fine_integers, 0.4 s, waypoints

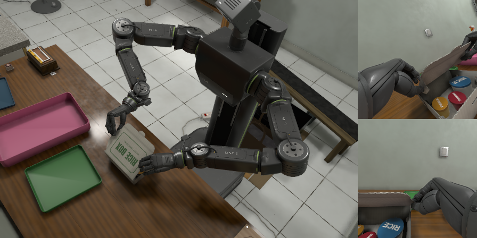R 588 -96 105, 59 54 -60, 80 -38 46, 0, tips 12 32 104, 17 42 105, 4 45 105, -11 39 101, -23 40 92. L 590 81 104, 40 -55 -73, -77 22 -59, 12, tips 11 -27 104, 17 -52 105, 4 -52 105, -10 -53 102, -24 -54 92. Base. Camera 927 499 994, -49 -42 -76, -72 69 9
58844,-9640,10453,-21551,-17215,-13822,0,1226,3179,10411,1706,4172,10534,395,4458,10520,-1066,3902,10148,-2305,3965,9193,59008,8116,10442,-15670,24214,-11343,1219,1054,-2713,10440,1726,-5170,10530,371,-5215,10490,-1047,-5272,10241,-2365,-5407,9214,0,0,0

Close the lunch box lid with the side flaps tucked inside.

58845,-9581,10450,-21545,-17218,-13808,0,1492,4005,10119,1755,3838,10381,405,4117,10345,-1067,3909,10147,-2349,3931,9171,58494,6794,10448,-15690,23865,-11643,1298,1354,-2613,10440,1723,-5173,10530,373,-5222,10487,-1045,-5279,10239,-2361,-5424,9216,1,-1,-2
